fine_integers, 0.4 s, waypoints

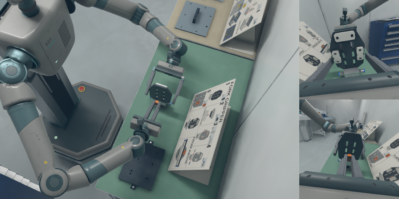R 583 -35 129, 0 94 -34, 100 0 0, 15. L 584 19 105, -1 -95 -32, -100 1 -1, 126. Base. Camera 770 -591 1415, -16 40 -90, 94 35 -1
58295,-3457,12886,-14602,-14594,-10235,1484,58401,1944,10484,14297,-14551,10349,12643,0,0,0

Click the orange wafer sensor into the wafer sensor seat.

58284,-3444,12882,-14599,-14592,-10240,0,58335,2251,12566,14056,-14004,10716,12643,-4,-1,-1
